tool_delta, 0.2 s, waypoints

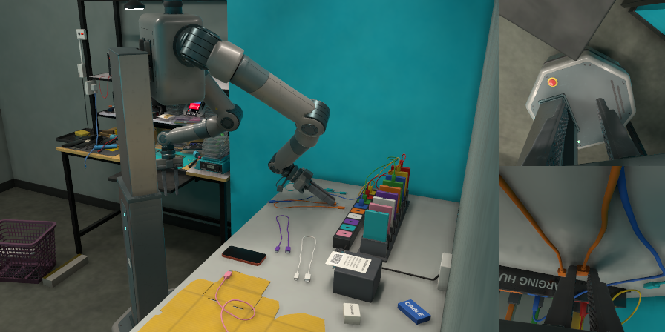R 325 768 1680, 81 56 -18, 22 0 98, 16. L -370 869 1996, 6 97 -23, 97 0 26, 40. Base. Camera 1605, 0 35 94, 100 0 0

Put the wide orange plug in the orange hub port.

R480499486500501500484 L500501500499500501500 B500500500
